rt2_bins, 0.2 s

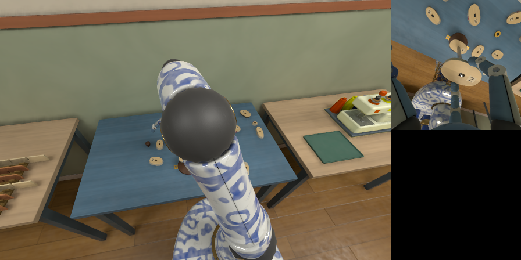R 463 128 296, -3 -1 -100, -1 -100 1, 109, tips 0 -111 127, 34 16 149, -35 17 149. Base. Camera 17 139 803, 65 -10 -76, -15 -99 0

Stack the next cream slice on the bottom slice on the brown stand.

0 128 128 117 115 127 128 86 128 128 128 128 128 128 128 128 128 128 128 128
